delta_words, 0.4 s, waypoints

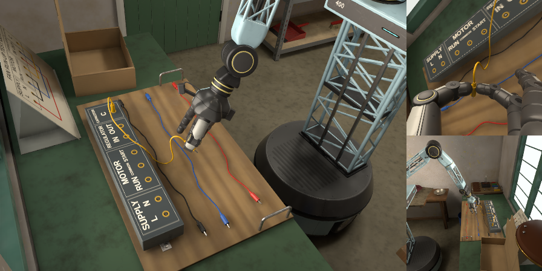R 7 733 685, -42 85 -33, 7 39 92, 5, tips 0 -15 157, 30 95 176, 0 13 160, -30 94 176. Camera 847, 5 71 70, 100 -7 0

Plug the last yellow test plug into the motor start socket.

R left 89 up 20 away 11 tipaway 6 ccw 1 tipleft 26 close 5t500515491i500500500m500475483r500500501
